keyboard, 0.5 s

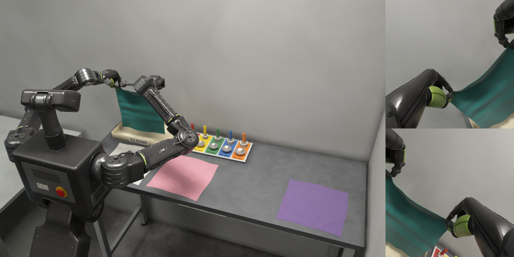R -216 872 1561, 9 91 40, 21 -41 89, 0, tips 15 44 123, 16 58 124, 7 44 66, -10 42 58, -22 41 52. L -406 874 1634, 21 91 36, -44 42 -80, 0, tips 15 -45 123, 16 -58 124, 7 -45 65, -10 -42 58, -22 -41 53. Base. Camera 1172, -3 57 82, 100 5 0

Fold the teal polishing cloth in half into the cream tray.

R> a1 f8 s4 L> a1 f8 s4
